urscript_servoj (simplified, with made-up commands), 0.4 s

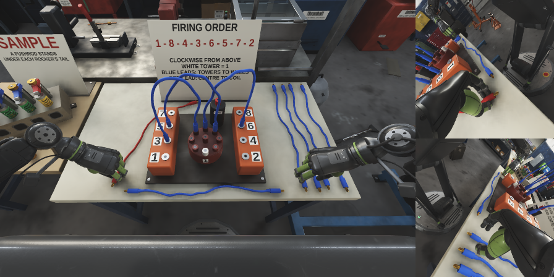R joints 59 92 -86 118 -63 54 99, 279 -320 911, 1 -1 -100, 0 100 -1, 40, tips 15 19 124, 24 74 125, 6 74 125, -10 40 66, -21 39 59. L joints 0 71 -18 111 103 -73 -82, 296 306 877, 0 -1 -100, 16 99 -1, 12, tips 15 -30 124, 24 -57 126, 6 -57 126, -10 -41 65, -21 -39 59. Torso joints 475. Base. Head 0 57. Camera 91 0 1430, 54 0 -84, 0 -100 0
right: servoj([1.0375, 1.6013, -1.5005, 2.0668, -1.0925, 0.9343, 1.7211])
right: rq_move(148)
right: set_thumb([0.015, 0.019, 0.124])
right: set_index([0.024, 0.074, 0.125])
right: set_middle([0.006, 0.074, 0.125])
right: set_ring([-0.010, 0.040, 0.066])
right: set_little([-0.021, 0.039, 0.059])
left: servoj([0.0043, 1.2431, -0.3141, 1.9374, 1.8029, -1.2670, -1.4325])
left: rq_move(223)
left: set_thumb([0.015, -0.030, 0.124])
left: set_index([0.024, -0.057, 0.126])
left: set_middle([0.006, -0.057, 0.126])
left: set_ring([-0.010, -0.041, 0.065])
left: set_little([-0.021, -0.039, 0.059])
set_torso([0.475])
set_base([0.000, 0.000, 0.0000])
set_head([0.0003, 0.9991])

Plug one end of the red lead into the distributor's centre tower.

right: set_index([0.024, 0.075, 0.125])
left: servoj([-0.0708, 1.2919, -0.2797, 1.9728, 1.8290, -1.2090, -1.4305])
left: rq_move(255)
left: set_thumb([0.016, -0.043, 0.121])
left: set_index([0.023, -0.052, 0.124])
left: set_middle([0.006, -0.050, 0.123])
left: set_ring([-0.010, -0.041, 0.062])
left: set_little([-0.020, -0.039, 0.056])
set_base([0.000, 0.000, 0.0002])
